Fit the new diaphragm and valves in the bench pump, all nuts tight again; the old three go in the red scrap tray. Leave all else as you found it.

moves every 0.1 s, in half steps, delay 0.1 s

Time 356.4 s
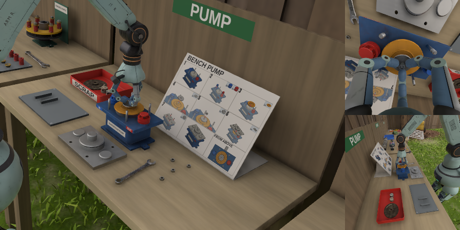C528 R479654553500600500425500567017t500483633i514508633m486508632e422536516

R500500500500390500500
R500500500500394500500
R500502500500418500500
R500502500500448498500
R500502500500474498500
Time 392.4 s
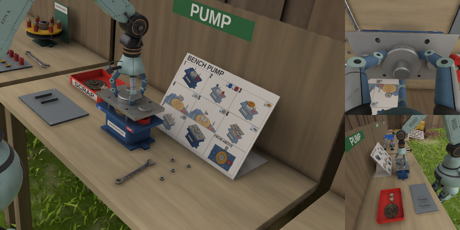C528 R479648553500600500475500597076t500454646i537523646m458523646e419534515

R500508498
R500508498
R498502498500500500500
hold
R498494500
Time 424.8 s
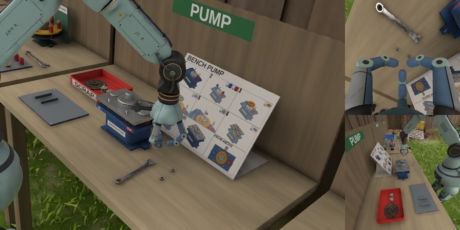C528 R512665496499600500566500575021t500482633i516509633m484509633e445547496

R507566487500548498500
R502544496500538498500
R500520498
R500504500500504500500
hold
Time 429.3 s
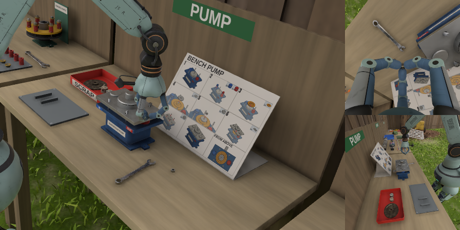C528 R493644518501600499534500594008t500489631i511506631m489506631e422532503

R437494582500470502500
R444510573502472502500
R455524560502472502500
R474532535500474502500
R488532516500478500500
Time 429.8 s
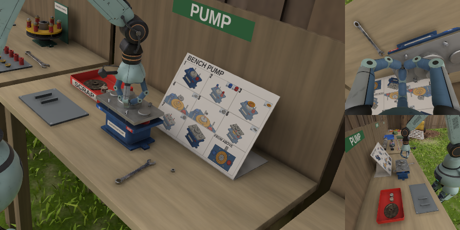C528 R479648535500600499506501600008t500489631i511506631m489506631e416530508

R497520504502488500500
hold
hold
hold
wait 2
R502500500
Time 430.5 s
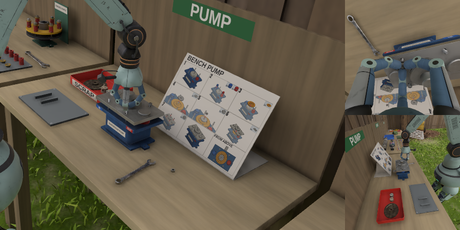C528 R479650535500600500503500600008t500489631i511506631m489506631e417531508

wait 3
R500508500t500504497i493496496m507496495
R498516500i495496497m506496496
R500516502t500503498m506497497
R502510502i496497497m505497497
R500506502
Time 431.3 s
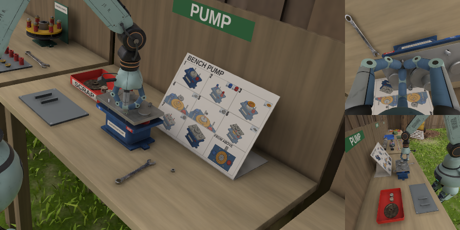C528 R479652535500600500503500600008t500488631i511505631m489506631e419532509

R498502502t500502498i496498498m504497497
R496502500m504498497
R496502498
R498502496t500503499m504498498
R500502496t500501500i499500500m502499499
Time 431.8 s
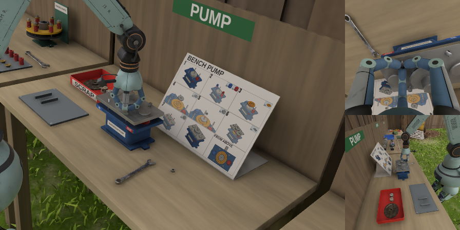C528 R478653535500600500503500600009t500488631i511505631m489506631e419532509

R502502496i499499499
Rt500502499i498499499m503497498
R502502500i497498498
R504502502m504497497
hold
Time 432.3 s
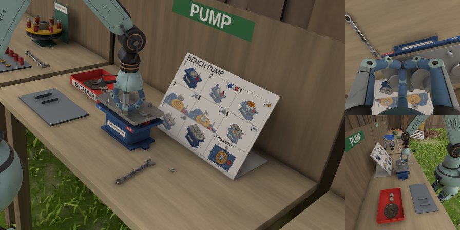C528 R479653535500600500503500600008t500488631i511506632m489506632e419532509

R502500504
R500502502
R498502500t500501499i497499498m502498498
R498498498t500502499
R498494498m503498498
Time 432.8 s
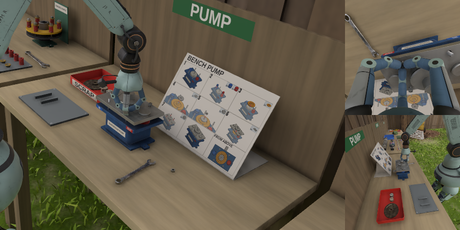C528 R479653535500600500503500600008t500488631i511505632m489506631e419532509

R500488500
R500486500t500502499m504497498
R500490500t500502499i497498498m504498498
R500496500i497499499m503499499
Rt500502502i498500503m502500503
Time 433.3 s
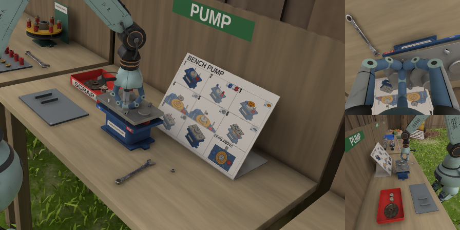C528 R479651535500600500503500600001t500490630i508504630m493503630e418531508

Rt500502502i499500503
Rt500503502i498499502m502499502
R500498500t500493500i506503500m493504500
R503482496500496500500t500490501i509505500m491505500
R513468490500494500500t500490500
R533468476500492500500t500495500
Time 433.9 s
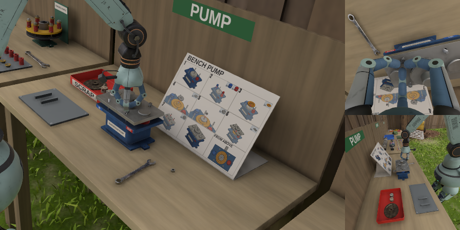C528 R481646534500600500499500600019t500482633i515509633m485508633e417530507

R553476459498492500500
R570488449498492500500m499501500
R580500444500492500500
R580512442500490500500
R580520442500490500500
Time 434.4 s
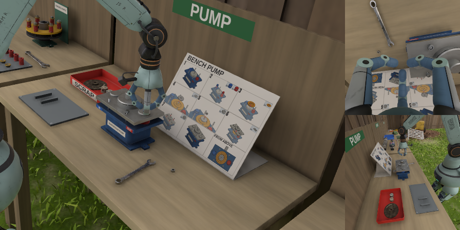C528 R501646520499600500491500600021t500481633i516509633m484509633e427535504

R578532444498492498500
R572544447498492498500
R563558454500492498500
R554570461500492498500
R539582471500490498500
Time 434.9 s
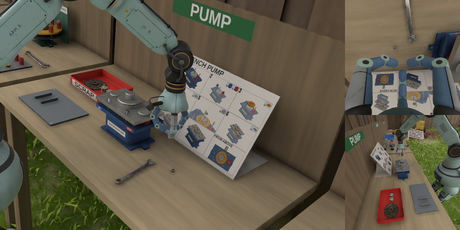C528 R518661507499600500483500599022t500481633i516509633m484509633e445548501

R526584483500490498500
R513572492500492498500
R506554497500492498500
R500530498
R500510500
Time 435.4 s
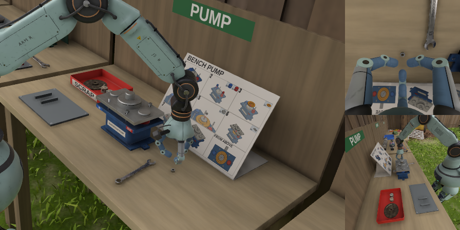C528 R521675506500600500477500597022t500481633i516509633m484509633e453557500

hold
hold
R498522500
R496542500
R498546500
R498538500
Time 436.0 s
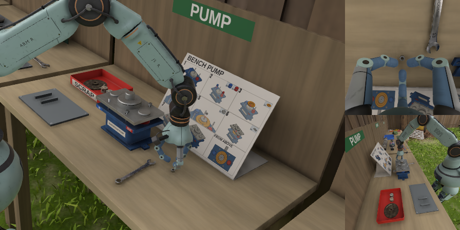C528 R521681506500600500477500597022t500481633i516509633m484509633e456561501

R500526500500500500500
R498518498
R500514498
R500512500
hold
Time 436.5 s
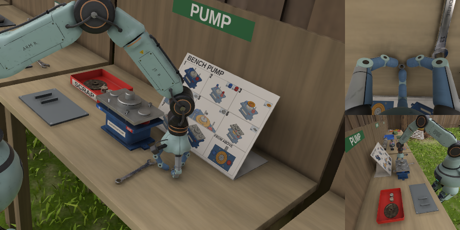C528 R520687505500600500477500597021t500481633i516509632m484509633e458564501

hold
Rt500505500i496498500m504497500
hold
hold
Rt500504500i496498500m504498500
Ri496498501m504498501
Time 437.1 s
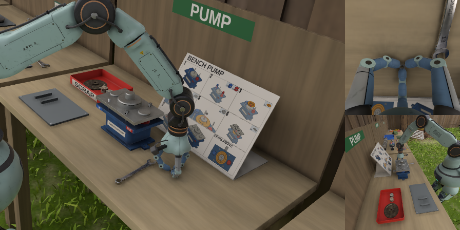C528 R520687506500600500477500597012t500486632i513507632m488507632e458564501

Rt500499501m500500501
Rt500501499i497499498m503498498
Rt500504496i494497494m507496494
Rt500508494i491495492m511494491
Rt500507496m510495493
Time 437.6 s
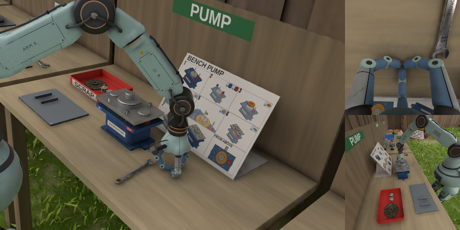C528 R520687506500600500477500597008t500488631i510506631m490506631e458564501

Ri492495495m509495494
hold
hold
R500496500i492495494
R498486500
R498474500500498500500
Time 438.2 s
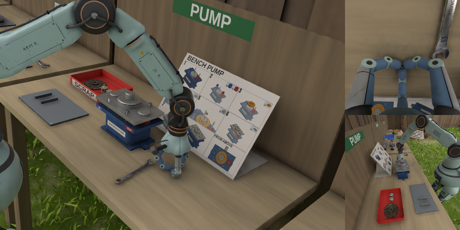C528 R520686506500600500477500597008t500488631i511506631m490506631e457563501

R498462500500494500500
R496442502500494500500
R491422507500494500500
R482410516500494502500
R473404523500492502500
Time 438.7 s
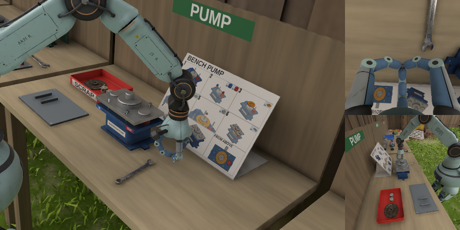C528 R517666508500600500471500596008t500488631i511506631m490506631e449552501

R462410533498492500500
R450418540498494500500
R442428549500494502500
R436440554500494502500
R429452561500494502500
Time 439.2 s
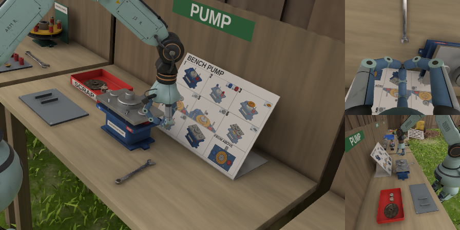C528 R504648519500600500465501594008t500488631i511506631m490506631e432538504

R423464564500494502500
R421474566502494502500
R421482566502494502500
R420488568500492502500
R420494568500492500500
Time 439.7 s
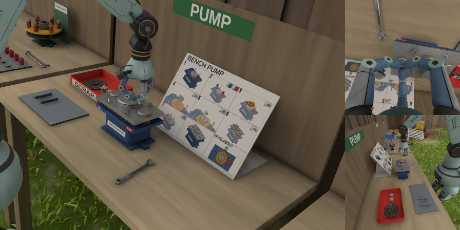C528 R483641536500600500460500591008t500488631i511506631m490506631e415530507

R422502568500494500500
R421510566500494502500
R433524559502494502500
R447536547502494502500
R469540528502494502500
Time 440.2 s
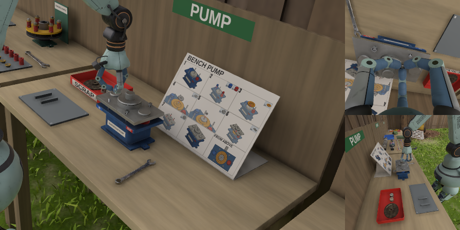C528 R462646553500600500454501589008t500488631i511506631m490506631e409528510

R487536512500496502500
R496520502500498502500
hold
R500500498
hold
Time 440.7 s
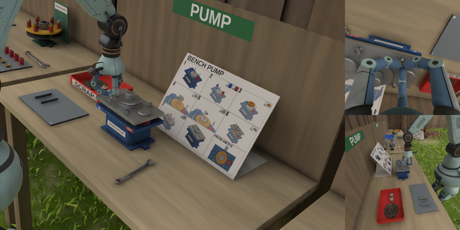C528 R461650553499600500452500588008t500488631i511506631m490506631e410529512

hold
hold
R500508502t500505497i493496495m507495495
R500516502t500504498i494496496m506496496
R502516502i495497496m505496496
R504510502t500503498i495497497m505497497
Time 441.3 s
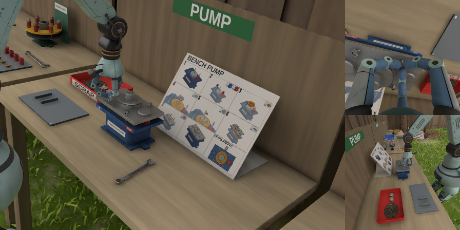C528 R462652554499600500452500588008t500488632i511506631m490505632e412530514

R500504502i496497497
R498502502m504497497
R496502500t500503498i496498497
R496502498t500503498
Ri497498498m504498498
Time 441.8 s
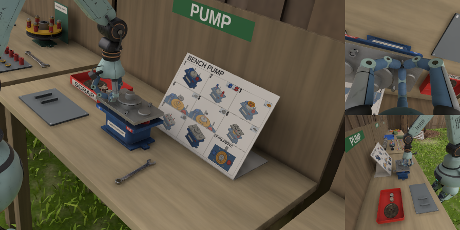C528 R461653554500600500452500588008t500487632i510505631m489505632e412530514

R500502496
Rt500503498i499499499m503498498
R502502498m502498498
R504502500t500502499i499500500
R504502502
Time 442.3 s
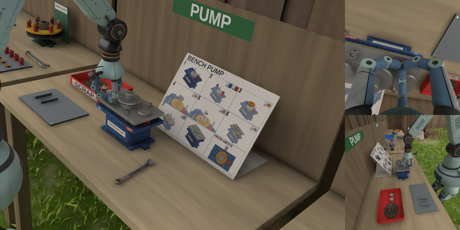C528 R462653553499600500452500588008t500488631i510505631m489506632e412530514

R502502502t500501500i498500500m503499499
R500502504i497499499
R500504502m503499499
R498504500t500502499i496499498m503499498
R498500500
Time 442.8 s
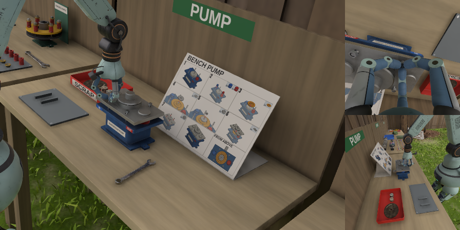C528 R462653553500600500452500588008t500488631i510505631m490505632e412530514

R498496500
R498490500i496498498m504499498
R498484500t500503498i496498497m505498497
R500488500t500503498i497498498
Rt500502500m503498499
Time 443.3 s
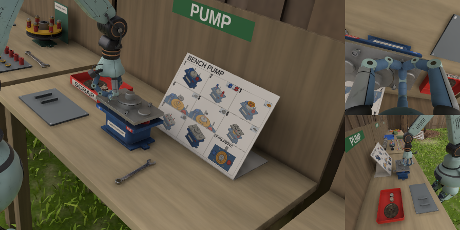C528 R461651553499600500452500588002t500490630i507504629m493504630e411530513

Rt500502503i499500504m501499503
Rm501499503
Rt500503501i498499502m502499502
R500496500t500494500i506504500m494504500
R500476500t500490499i509505499m491505499
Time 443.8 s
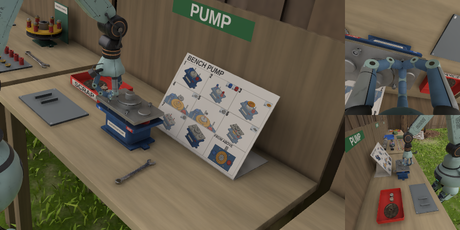C528 R462651553499600500452500588002t500491633i507504633m493504633e411530513

R500454500
R498448500
R498454500
R500472500
hold
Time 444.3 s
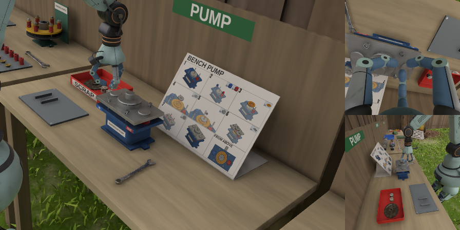C528 R461639554500600500452500588021t500481632i516509632m484509632e406527509

hold
hold
R500500500t500500501i500500501
Rt500493506i507504506m494504506
Rt500476514i523514515m477514515
Rt500455515i540523515m460523516
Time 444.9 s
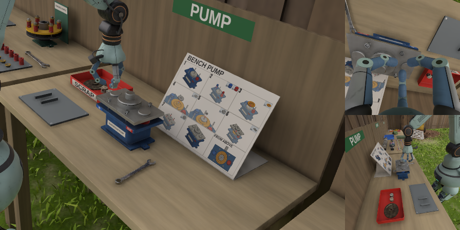C528 R461639554499600500452500588050t500467643i528516643m472516643e406527509

Rt500450509i547527508m453527508
Rt500460501i533519501m467519501
Rt500478497i520511497m480511497
hold
Rt500497499
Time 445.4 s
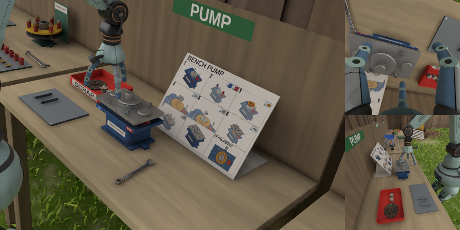C528 R461639554499600500452500588142t500419647i570540647m430540647e406527509

R500500500500496498500t500505500i496498499m504498499
R500502500500484498500t500517500i490494500m510495500
R500504500500470498500t500514500i490495500
R500504500500464498500t500509499i490495499m509495499
R498504500500464498500t500504499i491495499m509495499
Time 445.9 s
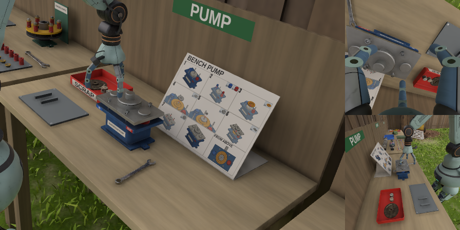C528 R462640553501600500437501577121t500434647i560535647m440535647e405527509

R498504500500464498500t500503500i490494500m509495500
R500506500500464498500t500504500i489494500m510494500
R500506500498462498500t500506500i489493500m511494500
R500506500498464498500t500508500i490494500m510494500
R500506500500464498500t500508500i489494500m510494500
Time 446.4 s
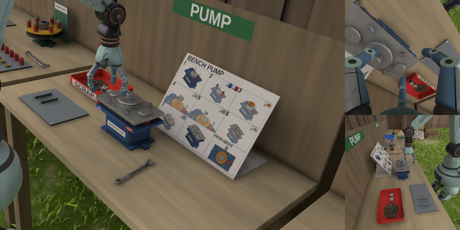C528 R461641553503600500414503551092t500441647i544525646m455526647e405527509

R498506500500464498500t500508500i489494500m510494500
R498506500498464498500t500508500i490494500m510494500
R500506500498464498500t500508500i490494500m510494500
R500506500498464498500t500511500i490494500m510494500
R500506500498464498500t500512500i490494500m511494500
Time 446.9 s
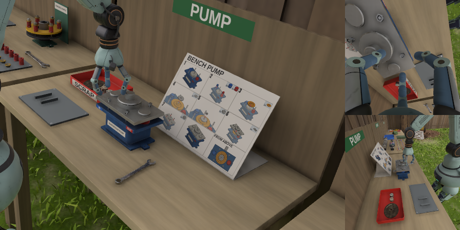C528 R461643553504600500402504519062t500454647i530517647m469518647e406527509

R498506500498464498500t500512500i490494500m511494500
R500506500498462498500t500512500i490494500m511494500
R500506500498462498500t500512500i496497500m507496500
R500506500498464498500t500512500i495497500m505497500
R500504500498464498500t500512500m504498500
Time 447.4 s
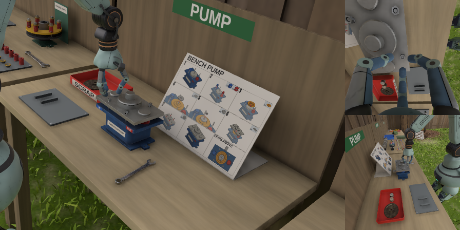C528 R461645554506600500401506484031t500473647i519511647m482511647e406527510

R498504500498464498500t500502499i495497498m505497498
R498504500498464496500t500504498i491495496m509494496
R500506500498464496500t500502499i498499499m502499499
R500508500498464498500t500506499i497498499m503498499
R500512500496466498500t500507498i496498498m504498498
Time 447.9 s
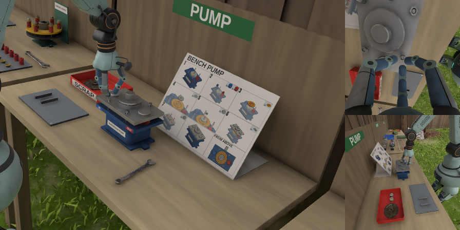C528 R461647554508600500414507449015t500482645i512507645m488507645e406527510

R500516500498478498500t500505499
R500522500t500497502i503502502m497502502
R502520500t500497502i506504503m493504503
R502514500
R500508500t500500501i504503502
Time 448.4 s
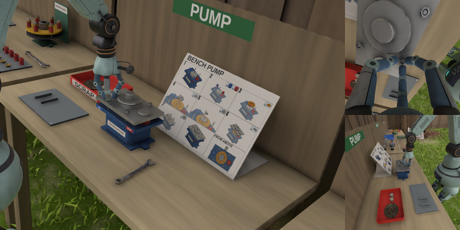C528 R461651553509600500418507443019t500482646i515509646m485509646e408528512

Ri502501501
hold
Rm498501501
R502500500500502500500t500506500i496497500m502499501
R502500500500508500500
R500502500502516500500t500506500i496497500m503498501
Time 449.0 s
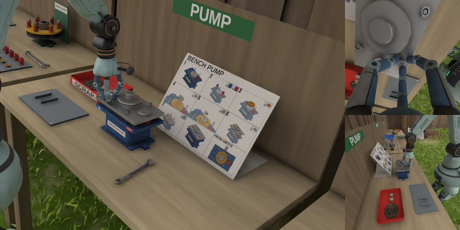C528 R461651553509600500416507447014t500486647i513507647m487508646e408528512

R500502500502526500500t500501499i495497500m504498500
R500502500504538500500i499500499m503497500
R500502500506566501500t500503499i498500499m500499500
R500502500508592501500t500507498i494498497m503497498
R500502500510606499500t500508497i493497497m504497497
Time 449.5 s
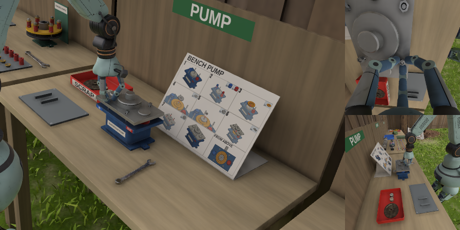C528 R461651553509600500400509503010t500487647i512506646m490507646e408529512

R500502500510608499500
R498502500510608501500i495498498m504497498
R498500500510608501500
R498500500510610501500
R498500500510608499500
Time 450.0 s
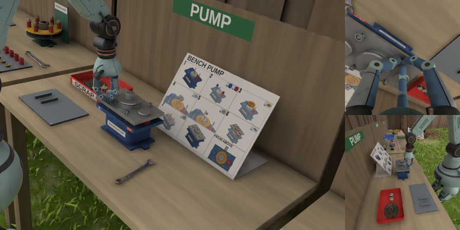C528 R461651553508600500442505581009t500487647i511505646m489507646e408529512

R498500500510608499500
R498500500510608501500
R500502500510608501500i497498499m505496497
R498502500510610499500
R498502500510608499500
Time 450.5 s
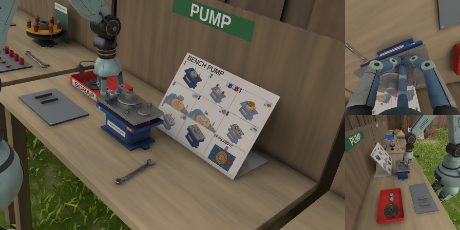C528 R461651553509600499548496588009t500488647i511506646m490509647e408528512

R500502500512608501500t500505498i496498498m503493497
R500502500512608501500
R500504500510608501500
R498502502510608501500
R500502502510608501500
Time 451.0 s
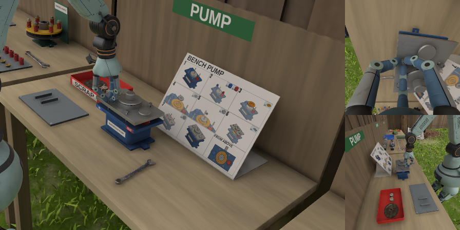C528 R461651553509600499599491506009t500489646i511506647m489508647e408528512

R500502500512608499500
R500502500510608499500t500503499i495498497m505493496
R500502500510608501500
R500502502510610501500
R500502500510608499500
